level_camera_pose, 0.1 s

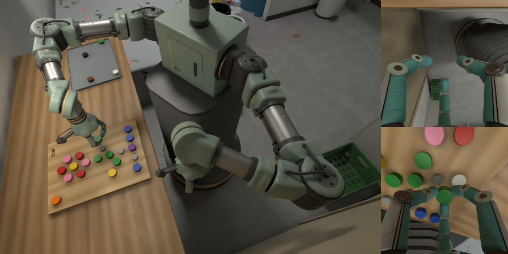R -401 717 400, 0 100 1, -35 -1 94, 25, tips 0 -20 146, 19 10 146, -18 10 145. L -19 661 223, 0 100 0, -77 0 64, 48, tips 0 32 146, 28 -16 147, -27 -16 147. Base. Camera 1574, -3 85 53, 100 4 0
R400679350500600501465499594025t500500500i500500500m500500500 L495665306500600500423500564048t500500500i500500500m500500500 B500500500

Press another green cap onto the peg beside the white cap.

R401680346500600500465500594011t500509496i488493495m512493494 Lt500501500i500500499m499500499
